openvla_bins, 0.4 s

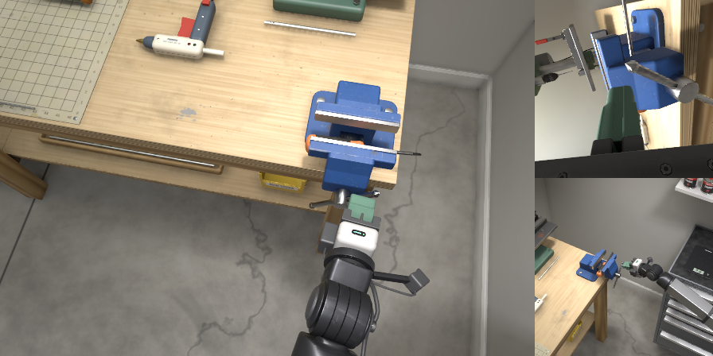R 145 43 690, 29 -72 63, -5 65 76, 0. Camera 790, -3 -37 -93

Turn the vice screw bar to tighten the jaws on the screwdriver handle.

124 128 131 134 133 129 0
